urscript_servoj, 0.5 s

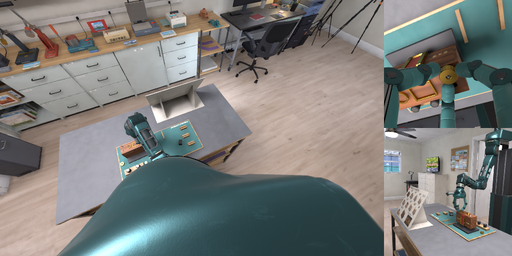R joints -14 20 92 19 -76 152, 523 148 139, 0 0 -100, -72 -69 0, 24, tips 0 -20 151, 17 10 151, -18 11 152. Torso joints 841. Base. Camera 92 -23 858, 46 -18 -87, -35 -94 0
servoj([-0.2467, 0.3427, 1.6072, 0.3321, -1.3324, 2.6535])
rq_move(213)
set_thumb([0.000, -0.020, 0.151])
set_index([0.017, 0.010, 0.151])
set_middle([-0.018, 0.011, 0.152])
set_torso([0.841])
set_base([0.000, 0.000, 0.0000])

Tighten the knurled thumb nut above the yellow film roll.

servoj([-0.1714, 0.5241, 1.3000, 0.7140, -1.7751, 1.7296])
rq_move(214)
set_thumb([0.000, -0.021, 0.151])
set_base([0.000, 0.000, -0.0001])
